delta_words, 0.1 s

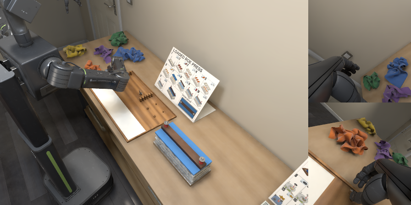R -295 1032 1282, 0 100 0, -54 0 84, 15, tips 13 25 105, 20 52 106, 5 53 105, -8 33 55, -17 33 50. L -516 630 1475, 15 98 13, -73 20 -66, 81, tips 13 10 103, 18 -89 104, 3 -90 105, -11 -90 102, -24 -88 86. Base. Camera 1082, 0 71 70, 100 0 0

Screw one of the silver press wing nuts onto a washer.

R right 1 down 7 close 1t500501500i500500500m500500500l500500500 L right 0 B500500500
